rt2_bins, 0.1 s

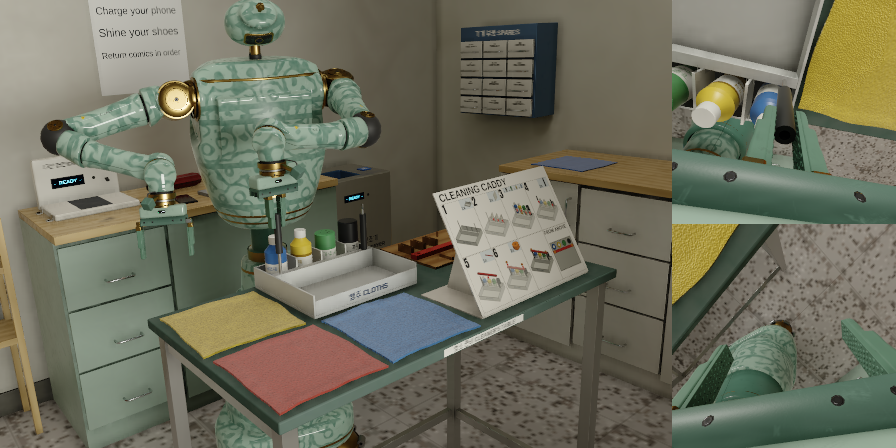R 273 -333 114, 16 -4 -99, -29 -96 0, 110. L 421 -81 192, 1 0 -100, 26 -97 0, 17. Base. Camera 1879 -486 610, -90 35 -27, 37 93 -5

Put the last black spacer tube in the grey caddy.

0 128 128 128 128 128 128 0 128 128 127 128 128 128 255 128 128 128
